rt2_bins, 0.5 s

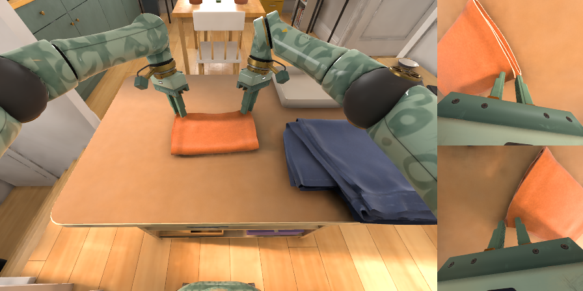R 651 -92 31, -20 14 -97, -71 66 24, 22. L 637 125 30, -17 -17 -97, 64 73 -24, 23. Base. Head 0 53. Camera 215 0 405, 61 0 -80, 0 -100 0

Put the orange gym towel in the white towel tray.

0 134 122 134 128 128 128 170 134 135 133 129 129 128 169 128 128 128 128 128
